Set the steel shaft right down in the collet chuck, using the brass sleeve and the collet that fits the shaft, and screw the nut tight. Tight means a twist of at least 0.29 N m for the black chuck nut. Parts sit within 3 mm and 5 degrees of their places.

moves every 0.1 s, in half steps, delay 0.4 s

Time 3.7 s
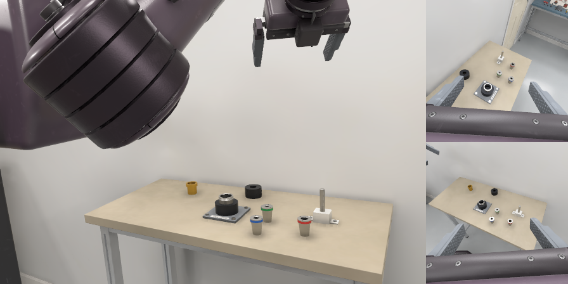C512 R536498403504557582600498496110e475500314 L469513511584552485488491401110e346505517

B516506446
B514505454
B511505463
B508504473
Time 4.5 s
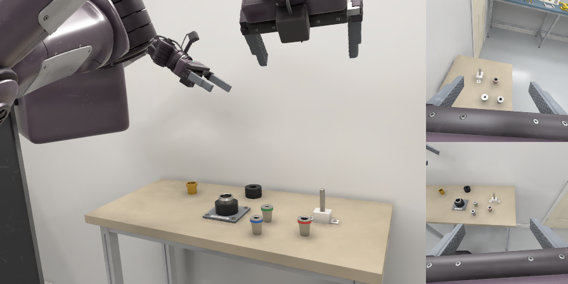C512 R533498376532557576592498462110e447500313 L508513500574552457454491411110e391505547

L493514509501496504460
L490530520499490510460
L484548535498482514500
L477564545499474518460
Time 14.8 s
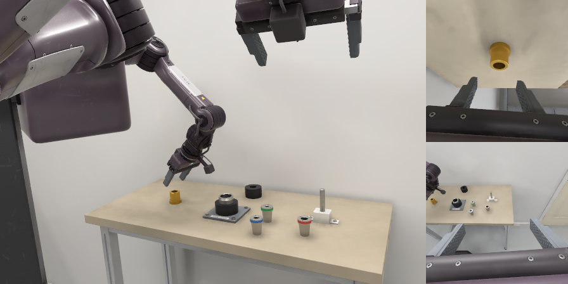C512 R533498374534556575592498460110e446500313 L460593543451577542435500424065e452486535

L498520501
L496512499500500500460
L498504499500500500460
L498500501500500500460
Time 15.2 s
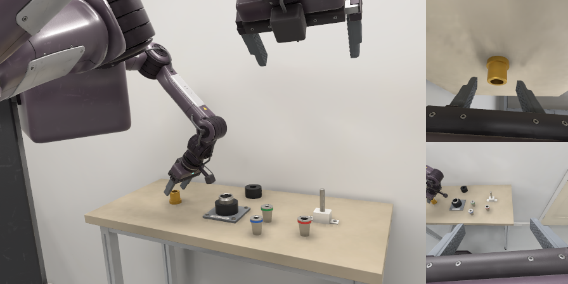C512 R533498374534557575592498460110e446500313 L460601542451577542435500424065e453491533

L498500501500500500460
L498500499500500500473
hold
L498496499499500498500
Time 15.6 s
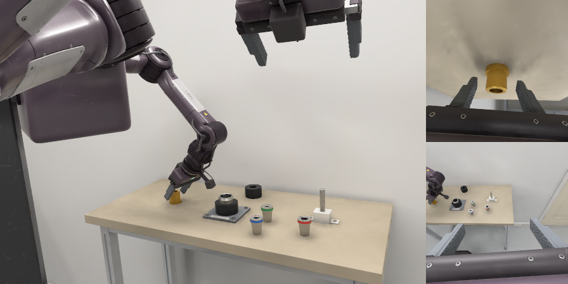C512 R533498374534557575592498460110e446500313 L460603542451576542435500424056e454492532

L498484499496500493500
L499470502494500484500
L497472503486498467500
L493484504480496453500
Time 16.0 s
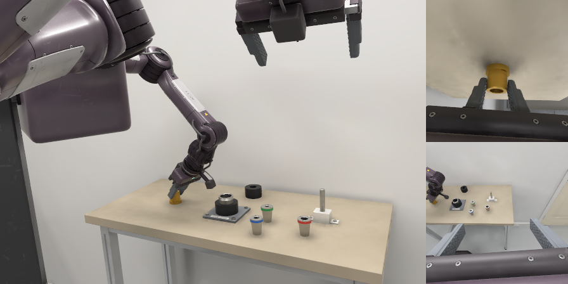C512 R533498374534557575592498460110e446500313 L460603542451576542435500424034e453492533

L491494504475496447500
L488500505473494447500
L488504505471494446500
L491508502470494446500
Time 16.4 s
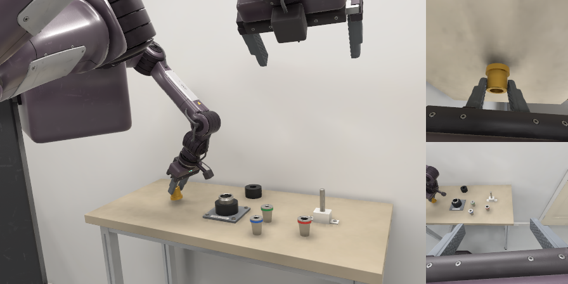C512 R533498374534556575592498460110e446500313 L460598543466587535436506423034e437482545

L494508500469494448500e326524493
L491508502466494449500e340536470
L490506506466494449500e372532462
L490506507466496449500e412518465
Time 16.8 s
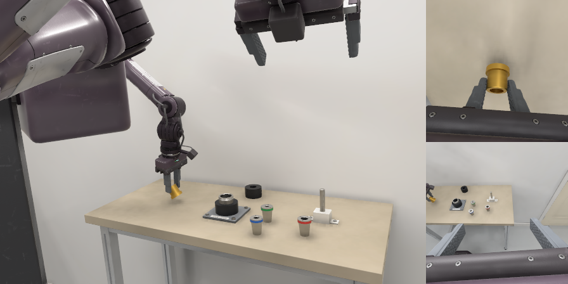C512 R533498374534556575592498460110e446500313 L458599544503599515443514419034e400479553

L490506506466496449500e451514476
L490504507464496450500e481516486
L490504506463498454500e506520500
L489504503466500459500e523530506
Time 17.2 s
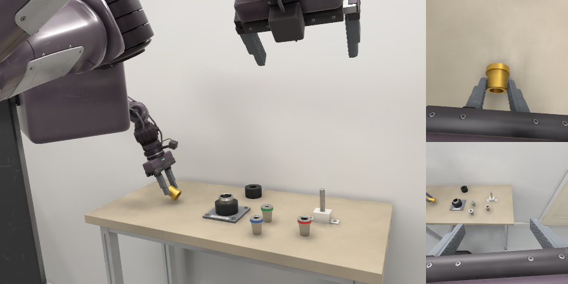C512 R532498374534556575592498460110e446500313 L457601544540591492453513413034e373485546

L489502501476500468500
L490504499485500481500
L495508496493500490500
L499516496
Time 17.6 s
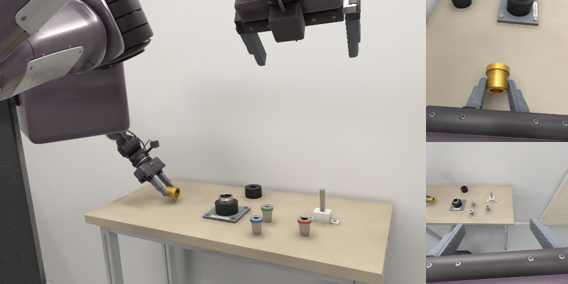C512 R533498374534557575592498460110e446500313 L455602545569566471458504409034e373490546

L499516498
L499510498
L498504499500500500500
hold
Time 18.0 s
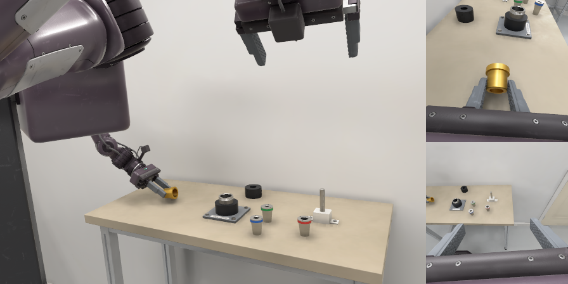C512 R532498375534557575592498460110e446500313 L454604546577553465458500409034e376495546

hold
hold
L498502499499500502531
hold
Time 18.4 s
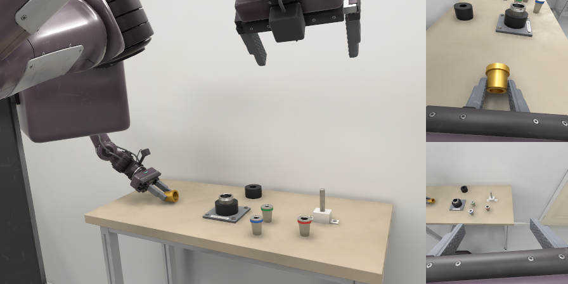C512 R533498374534557575592498460110e446500313 L454606546577553465458500409034e377496547

L498500499500500500500
hold
hold
L499500498
hold
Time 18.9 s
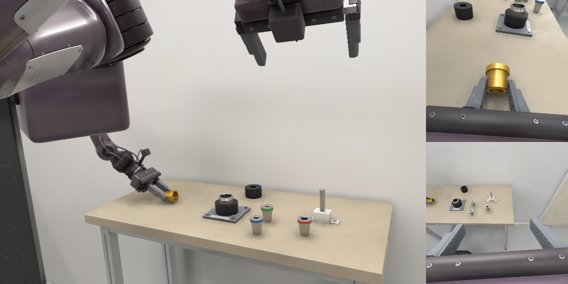C512 R533498374534557575592498460110e446500313 L454606546577553465458500409034e377496547

hold
L498492499503500505500
L500480500507500512500
L500474500511500526500
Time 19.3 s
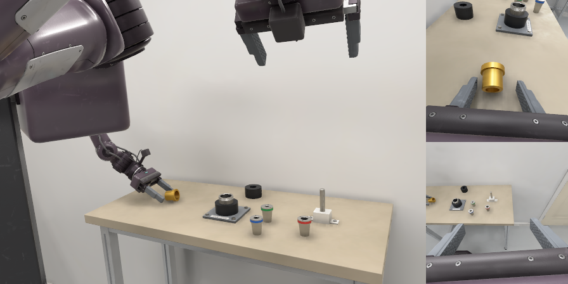C512 R533498375534557575592498460110e446500313 L454606546577553465458500409065e378496547

L501478498518500540500
L501482496523500550500
L501482496524502555500
L503484497524502555500
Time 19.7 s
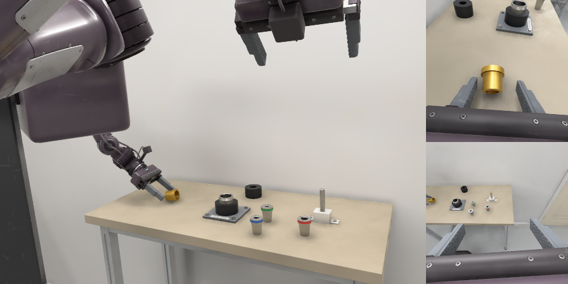C512 R533498375534557575592498460110e446500313 L454603546571563468459500409065e373490546

L505488495524500555500
L510490494524500555500
L512490495524500555500
L512490495524500555500
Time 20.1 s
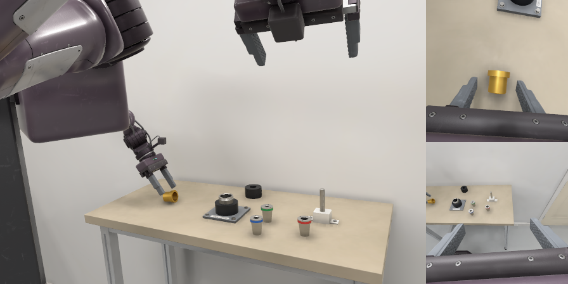C512 R532498374534557575592498460110e446500313 L455599545541589481458500409065e372486546

L514492496526500555500
L514494494525500553500
L513494491523500550500e668504479
L511494491519500543500e653494466
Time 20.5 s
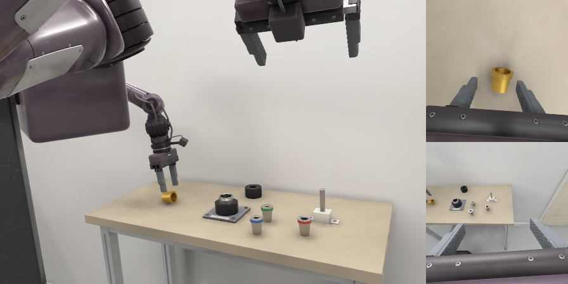C512 R533498375534557575592498460110e446500313 L457597544501600498458499409065e394488552

L510494494515500529500e609492466
L503498497510500517500e568496473
hold
hold
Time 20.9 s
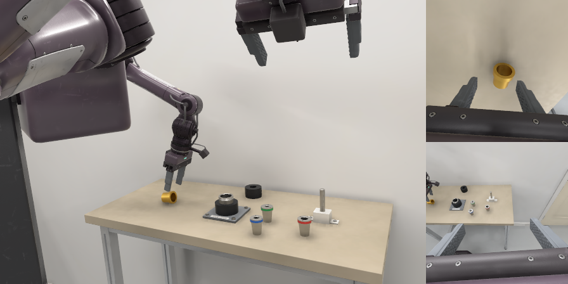C512 R533498374534557575592498460110e446500313 L460596543466593515458499409065e427488549

hold
L498500499
L497504495500502500500
L491512487500508500500e512498495
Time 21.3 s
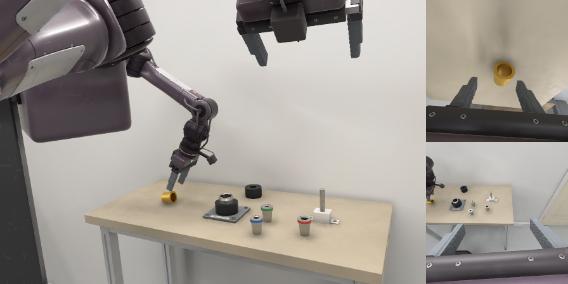C512 R533498374534556575592498460110e446500313 L460596543459589519458500409065e435487546

L488522484500510500500
L491528487500508500500
L494532492500506500500
L496530499
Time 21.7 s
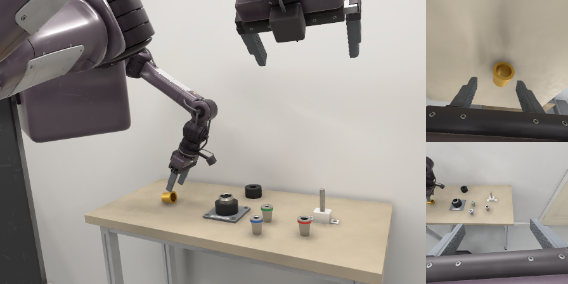C512 R533498374534557575592498460110e446500313 L459597542459589520456500410065e436487545

L498526501
L498518501
L496510499500500500466
hold
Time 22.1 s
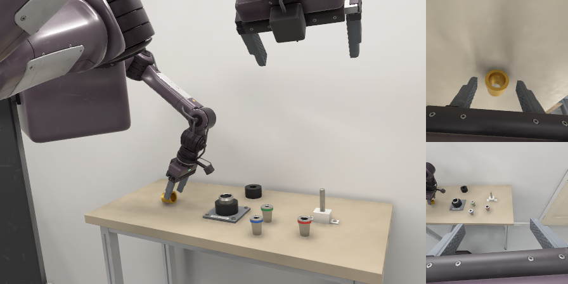C512 R533498374534557575592498460110e446500313 L458604540460589522452500412065e438491544

hold
hold
hold
hold
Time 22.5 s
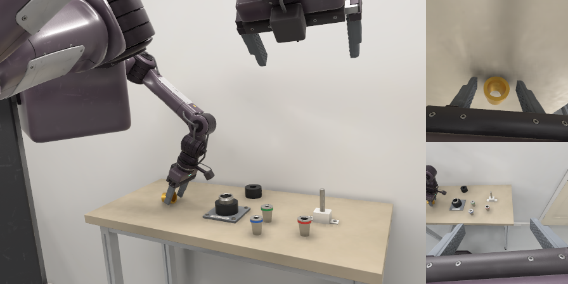C512 R533498374534557575592498460110e446500313 L458606540460589522452500412061e439493543

L499488502
L499468502501500498500
L502450499502496484500
L510436494503490466500
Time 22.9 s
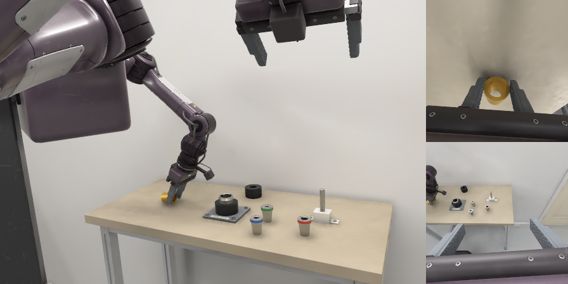C512 R533498374534557575592498460110e446500313 L458606540460589522452500412043e439493543

L525432486503486451500
L537436479501484444500
L550446470499484444500
L560456463497482445500
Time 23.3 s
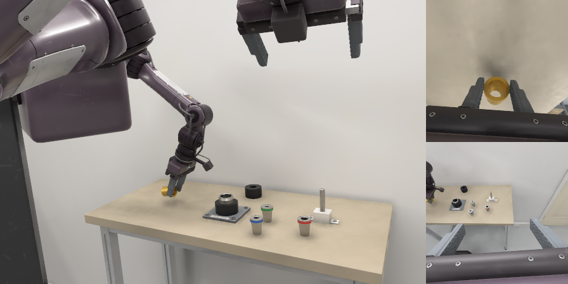C512 R533498374534557575592498460110e446500313 L460597539471593522455507411042e429485548

L568468457494482446500
L571478453490484445500
L572484452488486445500e458516501
L570488451487486444500e465522499
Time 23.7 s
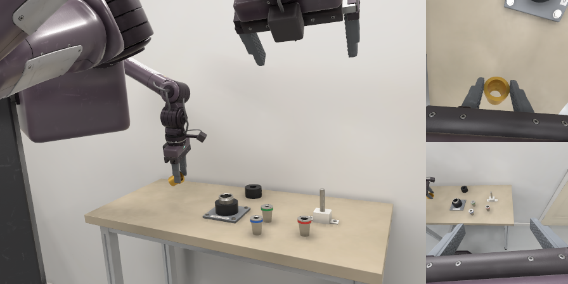C512 R532498374534556575592498460110e446500313 L471585533509597521474522406042e410480553

L570494451483488443500e469530498
L568498450480488445500e481546495
L562502455481490449500e496558493
L554504461481494455500
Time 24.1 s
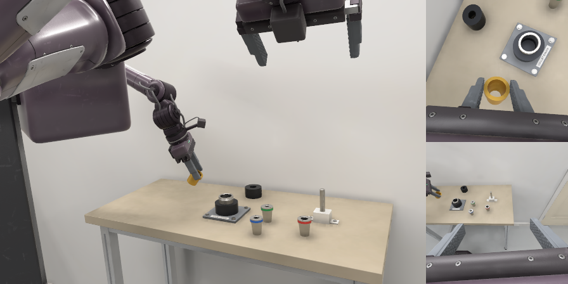C512 R533498374534557575592498460110e446500313 L487581522546587516495521402042e401484553

L542504470485496465500
L524504480490498476500
L511504489496500486500
hold
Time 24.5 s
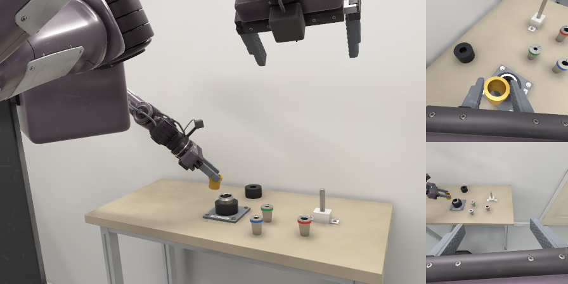C512 R533498374534557575592498460110e446500313 L502581513574566510508505400042e400494552

hold
hold
L499506498
L499512498
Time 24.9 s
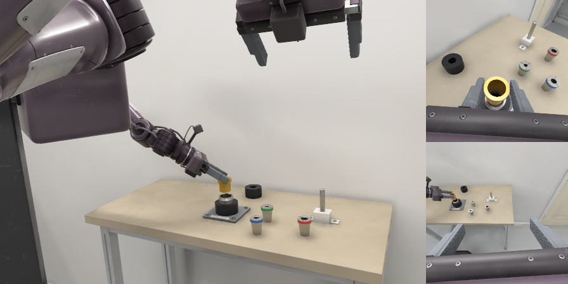C512 R533498374534557575592498460110e446500313 L506582510581558508510500400042e403499551

L499514498
L498512499
L498512501
L496512499
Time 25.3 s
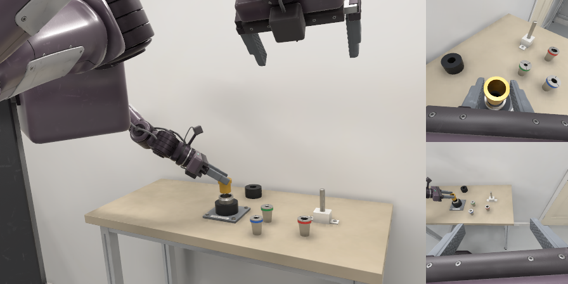C512 R533498374534557575592498460110e446500313 L506583510581558508509500400042e403500551

L496514499
L498518499
L498520499
L496520499
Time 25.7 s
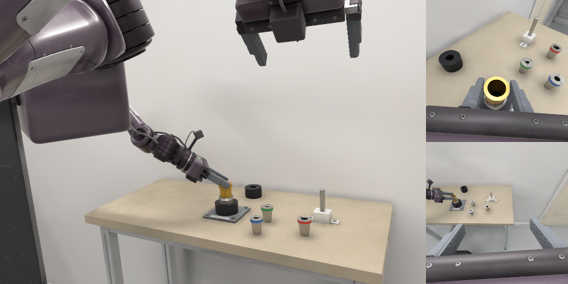C512 R533498374534557575592498460110e446500313 L506586510581558507509500400042e405501550

L496520501e500518494
L498516499e496520493
L498508501
L496504501
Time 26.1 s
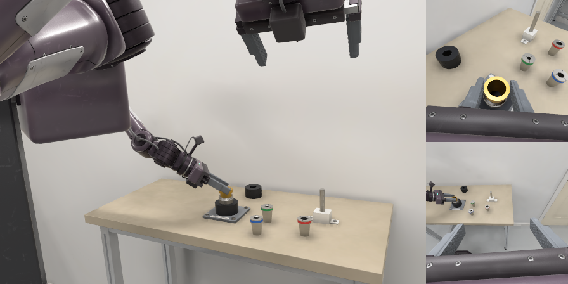C512 R533498374534557575592498460110e446500313 L506591510581558508509500400042e407504549

hold
hold
R506512508498500499460e496492499 L496504501500500500514
R517528519498502501460e495480496
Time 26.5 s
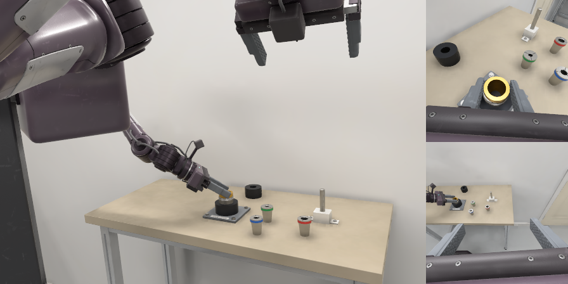C512 R533498374534556575592498460110e446500313 L506593510582557507509500400042e406506548

R530550535495502503460
R540570551493502504500
R545580562493504504500
R543582568493506504460
R533582574493504504468e565494491 L498498499
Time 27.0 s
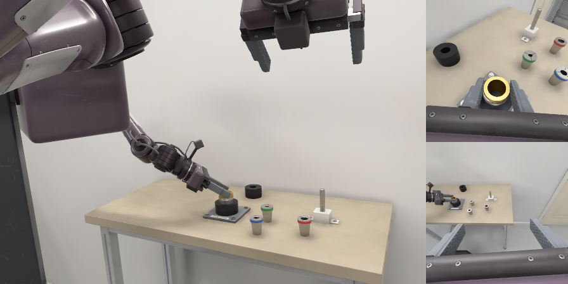C512 R536503377534558574591499459110e447497312 L506593509582557507509499400049e406507548

R525580580491504504500e579490493
R518576584491504504500e586486497
R509574588493504504500 L498496501
R499572591493506504500 L498480501499498502500
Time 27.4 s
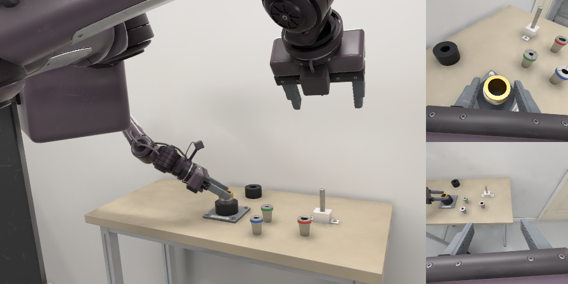C512 R546521391533563570590500457064e459495310 L506594510582557507509500400056e406507548

R490570595491506504500 L495462505499494504500
R481568597491504504500 L489448518493486509500
R473566596493504504500 L478444533489480516500
R468564593493504502500 L469452550490476520500
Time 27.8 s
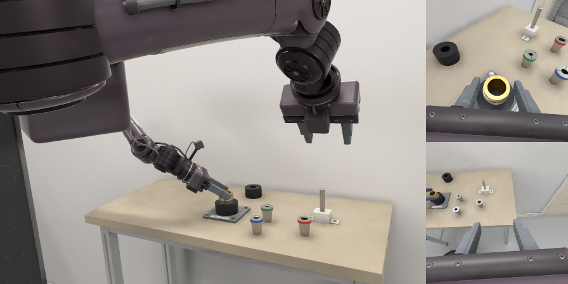C512 R550538410532569565589501455054e479491310 L506593510581558508509500400056e405506549

R464564592491504502500 L463466564490474520500
R458564592493504504500 L459478572491472518500
R454566591493504504500 L458488575491470516500
R452566588493504504500 L458494575493470517500
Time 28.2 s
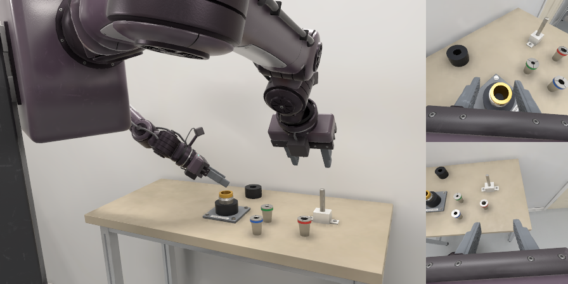C512 R546553431532574559588501452054e506483321 L503582515575565514521496402056e397497551

R451568586493504504500 L456500575493472519500
R451568580493504504500 L456504575493472517500
R452568574493504504500 L457506573496470515500e501486502
R459560563495502503500 L461506566498472514500
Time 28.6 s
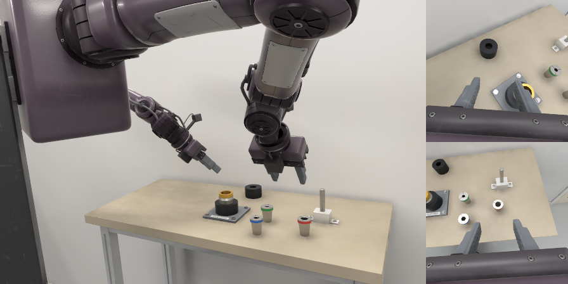C512 R538568451531579553586500449054e531482348 L494578531561575524543494410056e389491551

R466550549495502503500 L465506559499474512500
R477532529 L474504541499482510500
R486518513498500501500 L485502523500488506500
R495506503 L493498509
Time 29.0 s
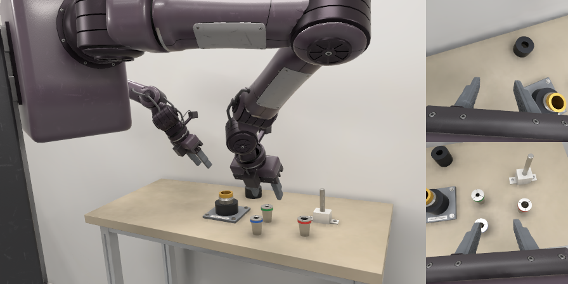C512 R528584468530583548584500446054e539491375 L485579548546583532562496421056e387489551

hold
R499498498 L499498498499500502500
hold
hold
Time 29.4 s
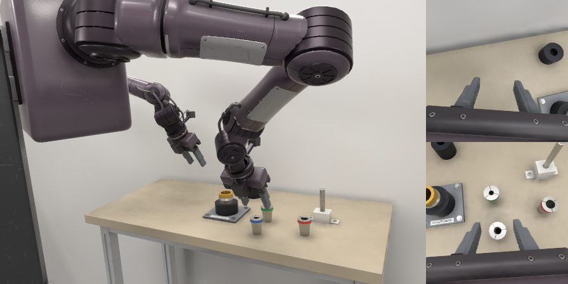C512 R523591475530584545584500446054e538495383 L481580556537586536571499430056e388488551

hold
hold
R499498496 L499498496
R500498494 L500498494
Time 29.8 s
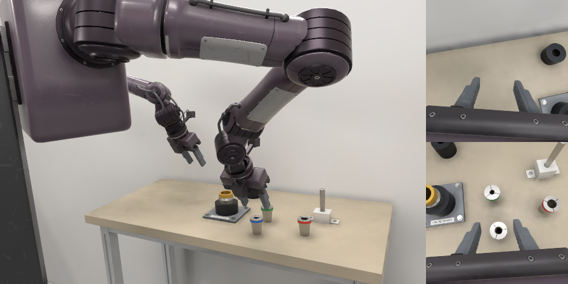C512 R523590475529584545584500446054e538495383 L481580556536586536571500430056e388488551

hold
hold
hold
R499512498
R499526498
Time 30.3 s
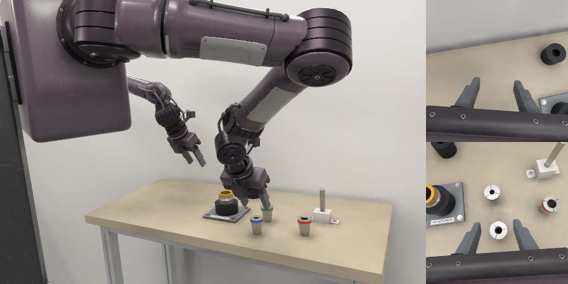C512 R523590474529584545584500446054e538495383 L481580556536586536571500430056e388488551

R499532498e498510514
R499532496
R499524498
R499518498
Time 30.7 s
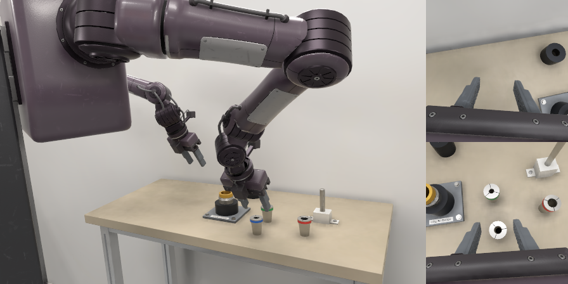C512 R523593474529584545584500446054e538497383 L481580556536586536571500430056e388488551

hold
hold
hold
R501498496500500500469
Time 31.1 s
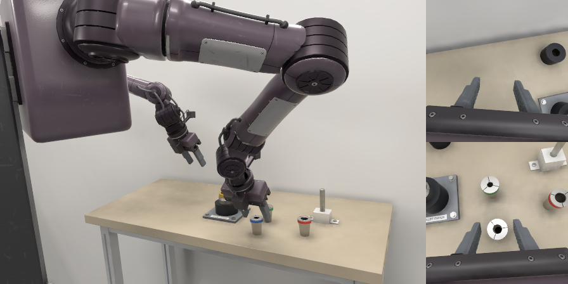C512 R523599474529584545584500446054e538499385 L481580556536586536571500430056e388489551

hold
R499500498
hold
hold
hold
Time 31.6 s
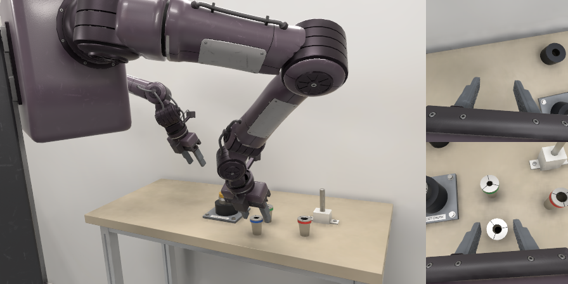C512 R524599474529584545584500446054e538499385 L481580556536586536571500430056e388489551

hold
hold
R499486498
R498464499500498500500
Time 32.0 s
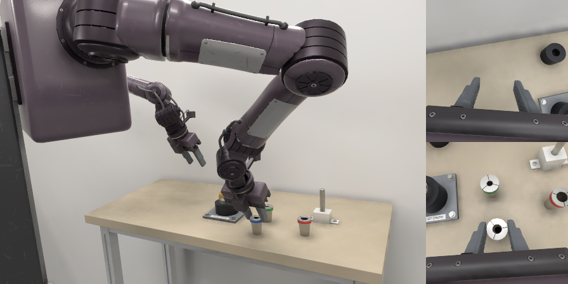C512 R523599474529584545584500446034e538499386 L481580556536586536571500430056e388489551

R495438511502492501500
R484418527502488501500
R472420548500486500500
R462436570500484500500e499478564
R455458585500484500500e491486585
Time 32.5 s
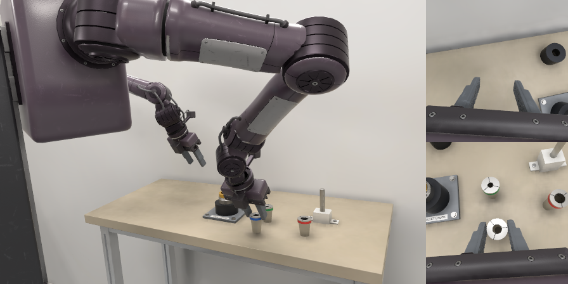C512 R523594475529584546585500447034e538496384 L481580556536586536571500430056e388489551

R451476592501484498500
R452488588501484498500
R455498581500486500500
R463500564502488501500
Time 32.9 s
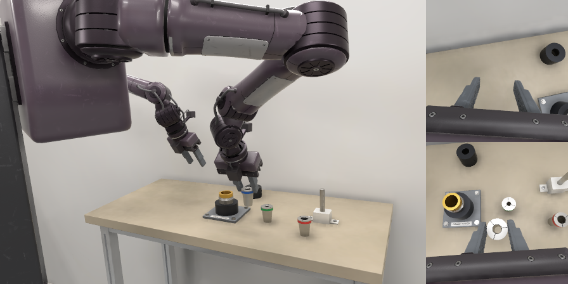C512 R517579487523584549590500457034e538491396 L481580556536586536571500430056e388488551

R474500542502492501500
R486500521502496501500
R495498505
hold
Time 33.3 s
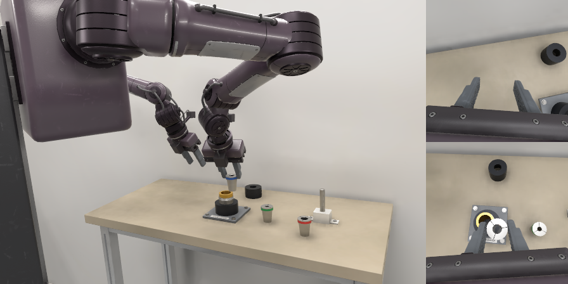C512 R507578507518584551595500468034e533493413 L481580556536586536571500430056e388488551

hold
R499498498
R499502498
R496510493
